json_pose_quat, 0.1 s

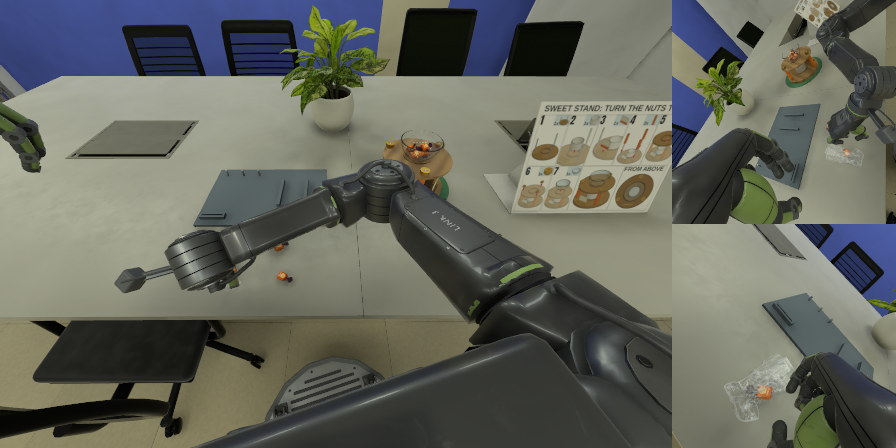R 390 135 54, -1 1 -100, 100 8 -1, 20, tips 16 22 107, 17 71 108, 6 44 74, -10 40 66, -21 39 60. L 424 313 339, 0 0 -100, -48 88 0, 29, tips 15 -25 125, 24 -68 125, 7 -69 125, -10 -40 66, -21 -39 59. Base. Head -16 50. Camera 95 -18 507, 61 -17 -77, -27 -96 0
{"right": {"position": [0.390, 0.135, 0.054], "rotation": [0.006, -0.680, -0.734, 0.001], "gripper": 0.020, "thumb": [0.016, 0.022, 0.107], "index": [0.017, 0.071, 0.108], "middle": [0.006, 0.044, 0.074], "ring": [-0.010, 0.040, 0.066], "little": [-0.021, 0.039, 0.060]}, "left": {"position": [0.424, 0.313, 0.339], "rotation": [0.001, -0.248, 0.969, 0.001], "gripper": 0.029, "thumb": [0.015, -0.025, 0.125], "index": [0.024, -0.068, 0.125], "middle": [0.007, -0.069, 0.125], "ring": [-0.010, -0.040, 0.066], "little": [-0.021, -0.039, 0.059]}, "base": [0.000, 0.000, 0.000], "head": [-0.272, 0.879]}

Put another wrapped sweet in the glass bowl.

{"right": {"position": [0.382, 0.097, 0.046], "rotation": [0.002, -0.786, -0.618, 0.004], "index": [0.017, 0.071, 0.107], "middle": [0.006, 0.044, 0.073], "ring": [-0.010, 0.040, 0.065], "little": [-0.021, 0.040, 0.060]}, "left": {"position": [0.425, 0.313, 0.339], "rotation": [0.000, -0.248, 0.969, 0.002], "ring": [-0.010, -0.040, 0.065], "little": [-0.021, -0.039, 0.058]}}
